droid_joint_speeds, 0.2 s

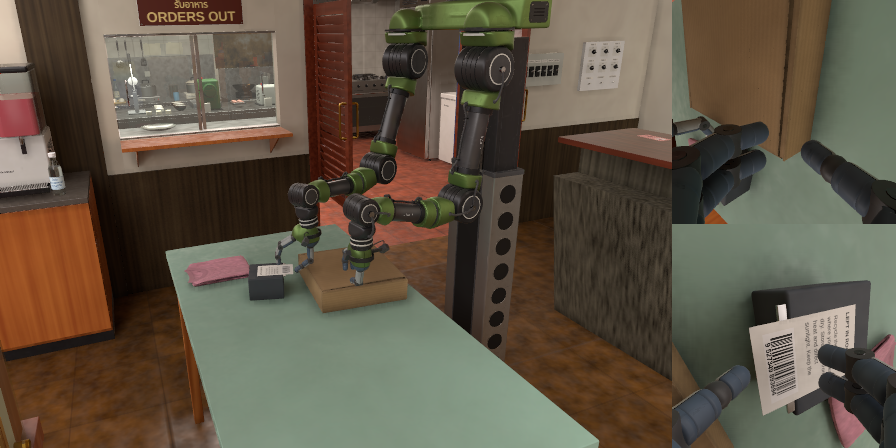R joints -22 15 77 5 -100 39, 582 -55 96, 50 -15 -85, 82 -23 52, 50, tips 0 -34 145, 12 33 146, -12 33 147. L joints 10 4 100 0 -104 -105, 471 199 152, -6 -64 -76, 7 76 -64, 24, tips 0 21 145, 12 -20 147, -12 -20 147. Torso joints 753. Base. Camera 1014 1479 805, -34 -88 -34, -93 37 -2

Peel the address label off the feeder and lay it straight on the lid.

[-0.03, -0.04, -0.04, -0.08, 0.16, 0.01, 0.60, 0.000, 0.000, 0.000, 0.000, 0.000, 0.000, 0.000, 0.000, 0.000, 0.00, 0.00, 0.00, 0.00, 0.00, 0.00, 0.80, 0.000, 0.000, 0.000, 0.000, 0.000, 0.000, 0.000, 0.000, 0.000, 0.000, 0.000, 0.000, 0.00]
